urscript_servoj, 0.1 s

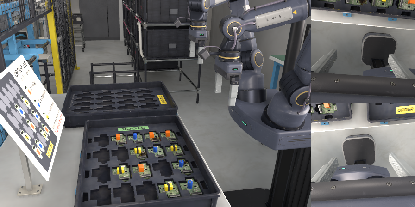R joints -27 13 7 98 -18 82 39, 367 -87 320, 0 0 -100, 0 -100 0, 110. L joints -6 2 0 107 -21 74 12, 368 251 274, 0 0 -100, 0 -100 0, 110. Torso joints 516. Base. Camera 749 1107 624, -16 -91 -39, -99 17 1
servoj([-0.4778, 0.2227, 0.1269, 1.7066, -0.3178, 1.4272, 0.6836]) # right
rq_move(0) # right
servoj([-0.0985, 0.0424, 0.0072, 1.8689, -0.3633, 1.2867, 0.2181]) # left
rq_move(0) # left
set_torso([0.516])
set_base([0.000, 0.000, 0.0000])

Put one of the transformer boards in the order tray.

servoj([-0.4775, 0.2259, 0.1266, 1.7025, -0.3172, 1.4294, 0.6831]) # right
servoj([-0.0976, 0.0452, 0.0065, 1.8658, -0.3624, 1.2886, 0.2164]) # left
set_base([0.003, 0.001, 0.0000])
